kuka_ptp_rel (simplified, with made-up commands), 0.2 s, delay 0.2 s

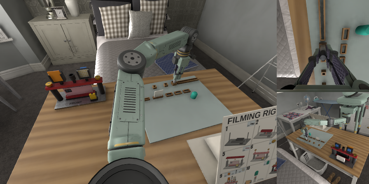R joints 4 104 96 61 75 92 24, 760 -371 79, 0 0 -100, -100 -3 0, 16. Torso joints 601. Base. Head -12 46. Camera 235 -16 532, 68 -14 -72, -20 -98 0

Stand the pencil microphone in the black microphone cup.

PTP_REL {A1 0.17, A2 1.92, A3 -1.06, A4 -1.36, A5 -1.05, A6 2.21, A7 0.84}
GRIP(8.0)
